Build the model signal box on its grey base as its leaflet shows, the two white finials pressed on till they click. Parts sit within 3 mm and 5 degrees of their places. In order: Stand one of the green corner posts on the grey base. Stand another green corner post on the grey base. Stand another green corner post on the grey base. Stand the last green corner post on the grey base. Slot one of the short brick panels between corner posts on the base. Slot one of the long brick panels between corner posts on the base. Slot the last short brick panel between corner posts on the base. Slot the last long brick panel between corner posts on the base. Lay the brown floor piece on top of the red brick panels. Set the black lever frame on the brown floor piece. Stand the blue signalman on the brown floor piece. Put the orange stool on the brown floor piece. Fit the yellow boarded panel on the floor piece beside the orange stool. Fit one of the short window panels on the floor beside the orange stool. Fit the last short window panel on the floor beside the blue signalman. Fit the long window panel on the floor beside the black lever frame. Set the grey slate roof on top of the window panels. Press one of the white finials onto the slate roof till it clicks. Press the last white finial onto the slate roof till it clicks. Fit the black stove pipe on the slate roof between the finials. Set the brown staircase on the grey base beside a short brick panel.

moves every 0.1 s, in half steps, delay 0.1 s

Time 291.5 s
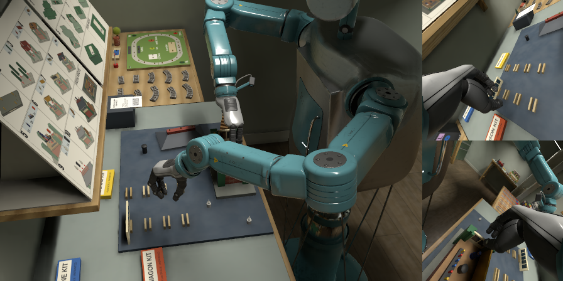C537 R514686500501600491512491401013t515532624i521560625m504560625e505625596 L470692452495600502591506459020t515471624i521435626m504435625e551630395

R468460590502522501500i500506500e542476588 L439524508502464501500
R468464594502522501500e551480592 L439526508501462503500e453514543
R467468596503522499500e556492591 L438528506499462502500e451514549
R467470598503522499500e562500585 L437528508499464502500e454518553
R467474598503524499500e564506579 L439534508499464502500e457524556
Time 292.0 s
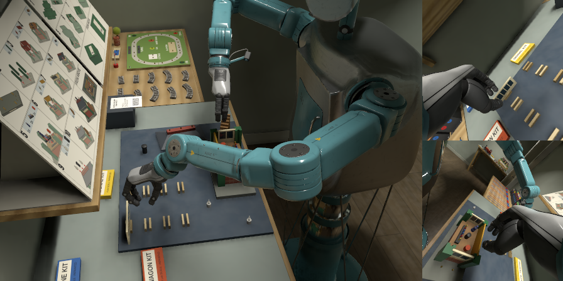C537 R506676524499600492492492401025t515527624i521567625m504567625e516620619 L453699453494600501599506492021t515471624i521435626m504435625e538634407

R467476598503524499500e568510572 L443536506499466502500e457526561
R467480598503524499500e568514563 L457538504500474500500e468526551
R467486598503524499500e568516556 L473536504500484500500e480524537
R468494590503522499500 L487522502499492502500
R473504576503518499500
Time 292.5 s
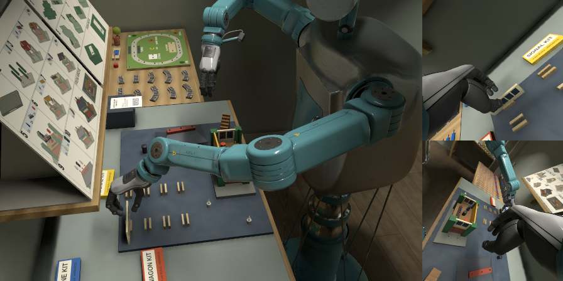C537 R497670550498600494470494405025t515527624i521567625m504567625e535624638 L442708455494600499599506514021t515471624i521435626m504435625e529640420

R482520547503512499500
R492532519
R498524504
hold
hold
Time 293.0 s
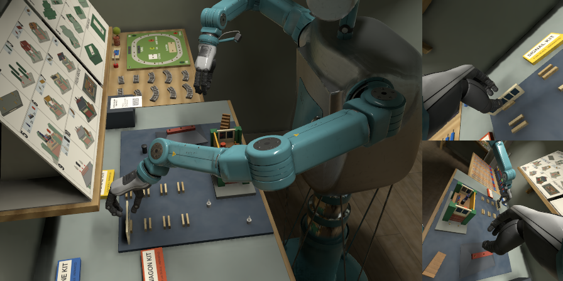C537 R494675558498600495463495407025t515527624i521567625m504567625e542628643 L441708455493600499599507515021t515471624i521435626m504435625e528641421

hold
L498522499
L498540499502500501500t500496500i500504500m500502500
L497534501t500494500i500506500m500505500
L497514501i500506500
L500504500t500495500i500506500m500505500
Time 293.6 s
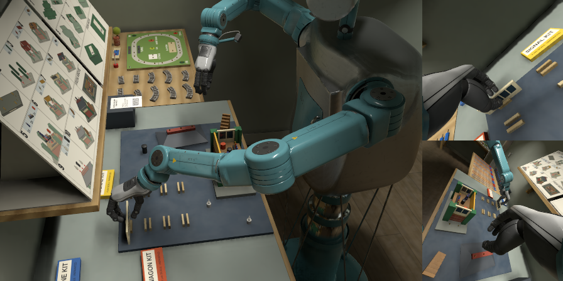C537 R494675558498600496463495407025t515527624i521567625m504567625e542628643 L441714455493600500599507515016t515468625i521438626m504437625e528644422

Lt500495500i500506500m500505500
Li500507500m500505500
Lt500495500i500507499m500505500
Lt499500500i500502499m500505500
Lm500505500
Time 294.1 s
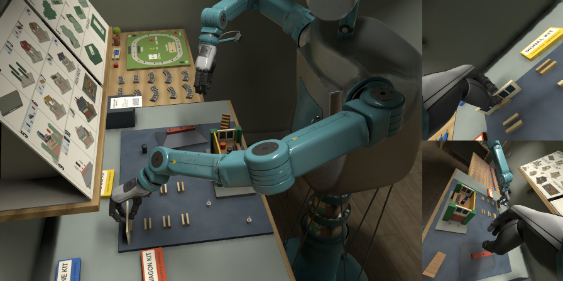C537 R494675558498600496463495407025t515527624i521567625m504567625e542628643 L441714455493600500599507515003t515463625i521446626m504444625e528645422

Lt500492497i500507498m500501499
L500496500t501484495i499510497m500502498
L500478500t502480493i499513496m500503497
L502456501500504500500m500505497
L513450509500514500500i499513495
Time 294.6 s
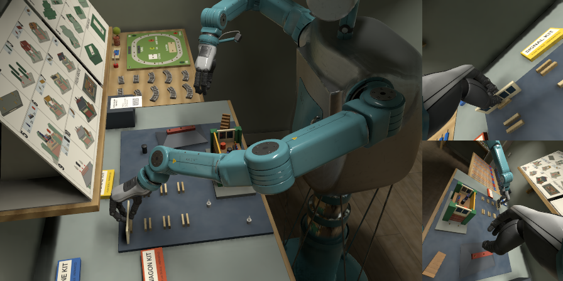C537 R494675558498600496463495407025t515527624i521567625m504567625e542628643 L441711455493600499599507515001t515462625i522447626m504445625e529642421

L523456517500524500500e512466473
L529462522500532500500
L533468524501538498500
L534472525501540498500
L534476525500540500500
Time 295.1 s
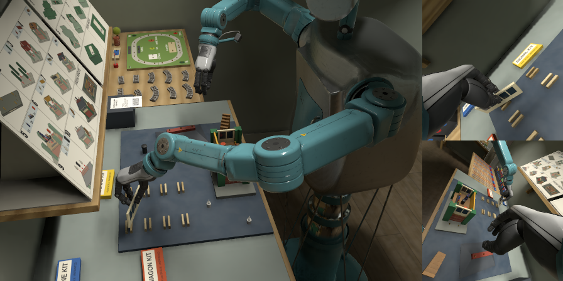C537 R494675558498600496463495407025t515527624i521567625m504567625e542628643 L447702459493600501599507492001t515462625i522448626m504445625e532637415

L534478525500538500500
L534478525500538500500
L534480525500540500500
L534482525500540500500
L534482525501538498500
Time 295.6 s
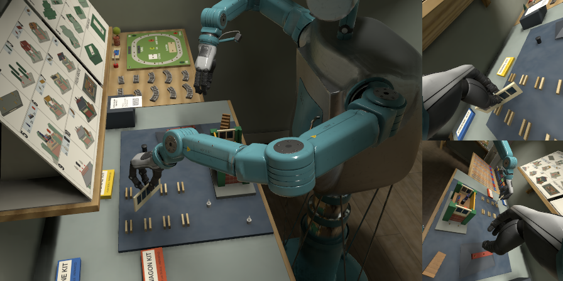C537 R494675558498600496463495407025t515527624i521567625m504567625e542628643 L456696466493600503590507458001t515462625i522448626m504445625e536634409

L534482525501538498500
L534482525500540500500e506496494
L534484525500540500500
L533484524500540500500
L534488525500540500500
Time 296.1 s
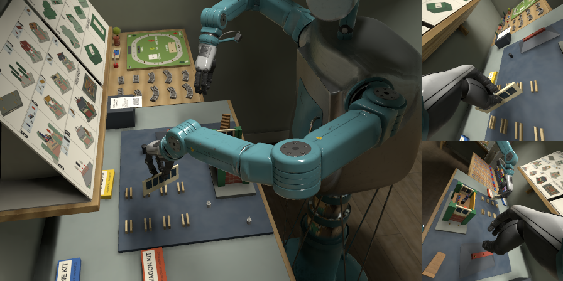C537 R494675558498600496463495407025t515527624i521567625m504567625e542628643 L465691473495600505570507429001t515462625i522448626m504445625e538633407

L534486525500540500500
L534486525500538500500t504482494
L534486525500538500500
L534488525498540499500
L534488525499540497500
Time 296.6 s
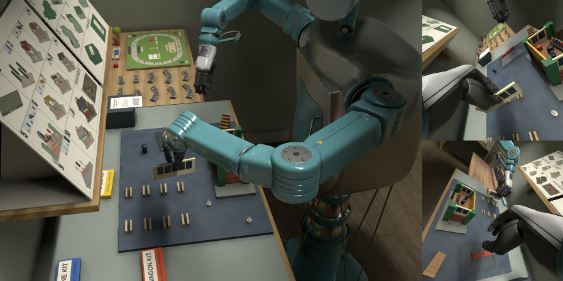C537 R494675558498600496463495407025t515527624i521567625m504567625e542628643 L475687479497600507540508409001t515462625i522448626m504445625e538636407

L533486527501538498500e488500514
L533488527500538500500e488498514
L534488525500538500500e486500518
L534488525500540500500e485502519
L533488524500540500500
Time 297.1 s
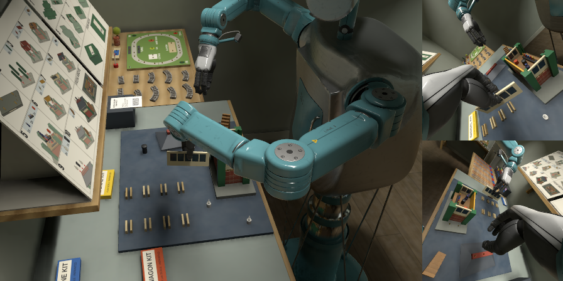C537 R494675558498600496463495407025t515527624i521567625m504567625e542628643 L485683487500600507502507400001t516462625i522448626m504445625e534637412

L534490525500538500500
L534490525501538498500
L533490527501540498500
L533490527498538499500
L533490527498538499500
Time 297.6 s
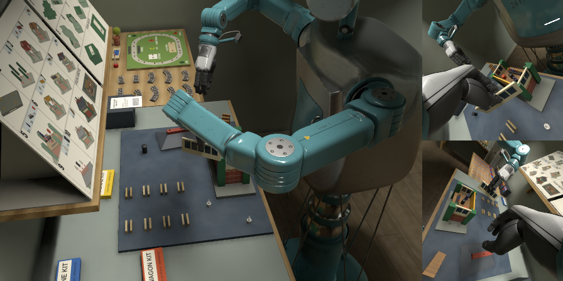C537 R494675558498600496463495407025t515527624i521567625m504567625e542628643 L493681493503600507470508405001t516462625i522448626m504445625e531638417

L534490525500538500500e481492531
L534492525500538500500e483492532
L534492525500540500500e485496533
L533494527500540500500e483498536
L533496527500538500500e483498536
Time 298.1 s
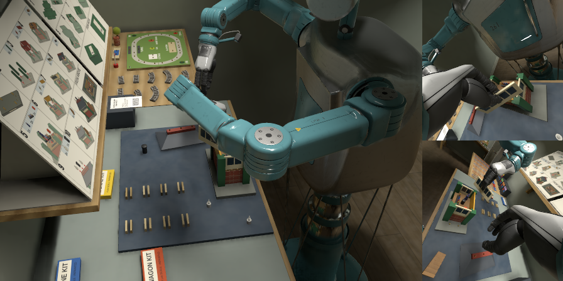C537 R494675558498600496463495407025t515527624i521567625m504567625e542628643 L503678500505600505435507424001t516462625i522448626m504445625e525636427

L534494525500538500500
L534494525501538498500t503482493i497513494m501506497
L533496527501538498500
L533498527498538499500
L534500525500540500500
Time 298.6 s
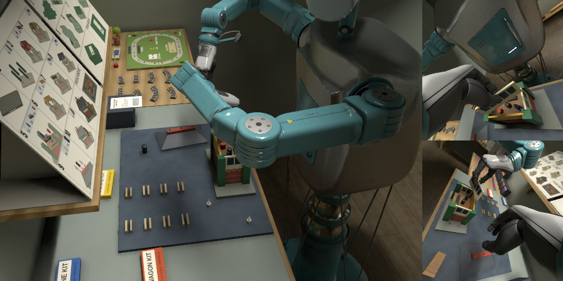C537 R494675558498600496463495407025t515527624i521567625m504567625e542628643 L512677507507600504413508451000t515462625i520447626m504446625e521637438

L534502525500538500500i500513495m500505498e490496545
L534508525500536500500e492496541
L531514523500534500500
L521524516500524500500
L511530510500512500500
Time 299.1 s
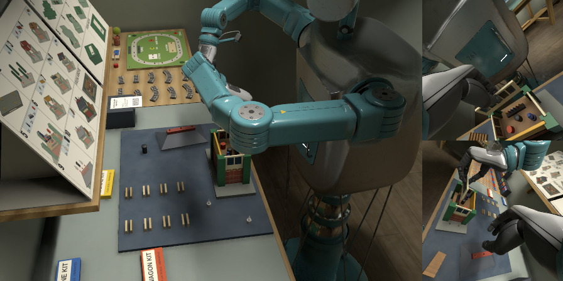C537 R494675558498600496463495407025t515527624i521567625m504567625e542628643 L521680513508600501402508482000t515462625i520447626m504446625e519637448

L505522503
L502508501500502500500
hold
hold
hold
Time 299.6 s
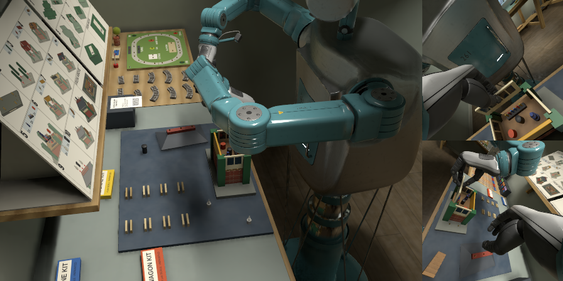C537 R494675558498600496463495407025t515527624i521567625m504567625e542628643 L522683514508600501401508486000t515462625i520447626m504446625e519639449

hold
hold
L501500498496500500500
L502502496494498499500
L501502498496498500500
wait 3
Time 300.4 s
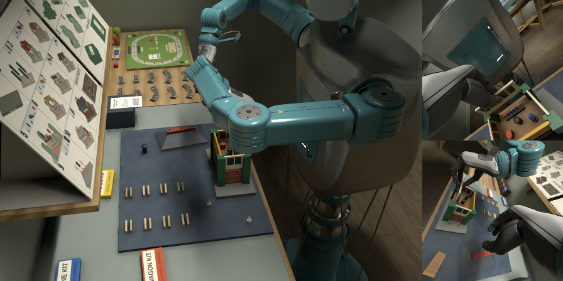C537 R494675558498600496463495407025t515527624i521567625m504567625e542628643 L522684513508600498401507485000t515462625i520447626m504446625e519639450

hold
L501506498
L501512498500502500500
L501514498
L500514500
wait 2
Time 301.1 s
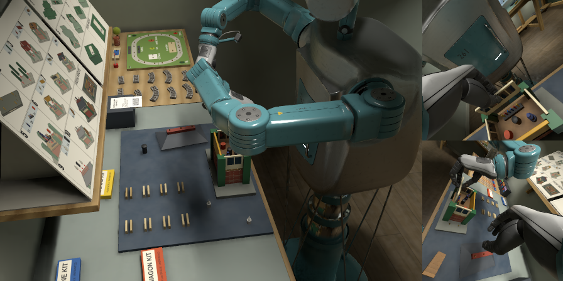C537 R494675558498600496463495407025t515527624i521567625m504567625e542628643 L522687513508600498401507486000t515462625i520447626m504446625e519641450

hold
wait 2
L500526500
L500550500e503522504
L500552500e503522504
L500540500e502516501
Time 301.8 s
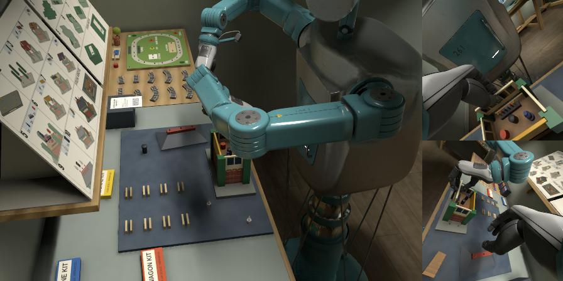C537 R494675558498600496463495407025t515527624i521567625m504567625e542628643 L522692513508600497401507486000t515462625i520447626m504446625e520643450

L500522500e501512503
hold
hold
hold
L500502500
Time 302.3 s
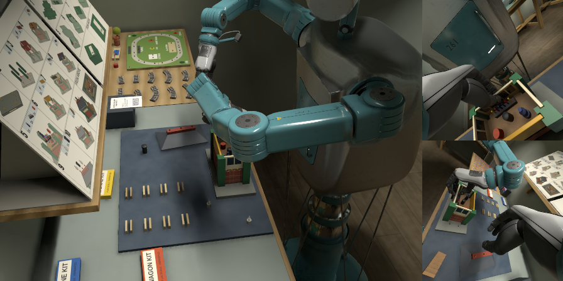C537 R494675558498600496463495407025t515527624i521567625m504567625e542628643 L522697513508600498401507486000t515462625i520447626m504446625e520646450

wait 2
R489508499500492500500 Lt501491497i500507498m500502499
R479520500500482500500t500497500i500503500m500502500 L500500500t500499500i500501500m500501500
R469536499500474500500t500495500i500504500m500504500 Lt500501500i500499500m500499500
R462548500500468500500i500504500 L500496500t500501500i500498500m500498500
R459556501498464499500 L500480500t500502500m500497500
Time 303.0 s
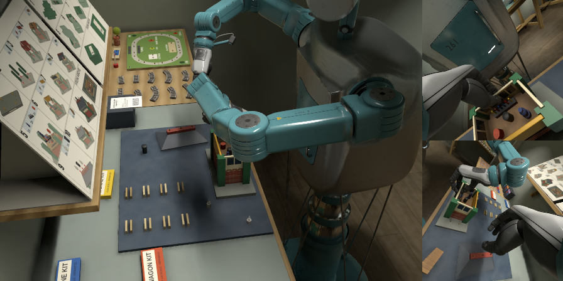C537 R489681558499600495477495403030t515524624i521570625m504570625e536629640 L522697513508600498401507486003t515464625i520445627m504445625e520645450

R458560503500462500500 L498462499500498500500t500502500i499497500m500497500
R457564500499462502500e447520459 L497458492500492500500t500506499i500492499m500494500
R457564500499462502500 L497464485500482500500t500504499
R457566500500464500500 L494472477500472500500i501495499
R461566502502466501500 L493480471500466500500i501499500e509486444
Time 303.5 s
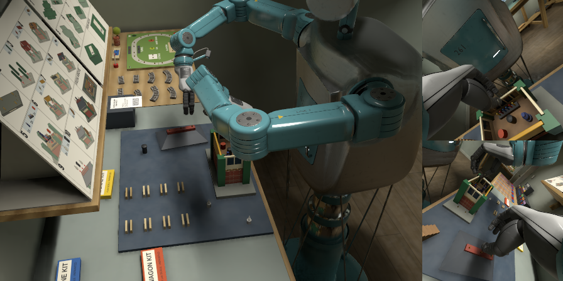C537 R479695558501600494508494400034t515522624i521571625m504571626e525634631 L522689512507600498402507479014t515468624i520439626m504439625e520642447

R470558500501474503500 L492488469500464500500t500505500i501496500m500495500e514488439
R479544500499482502500 L492490469500462500500
R491524500 L492490469500462500500
R497510501 L492492469500462500500
R500502500502500501500 L492494469502462501500
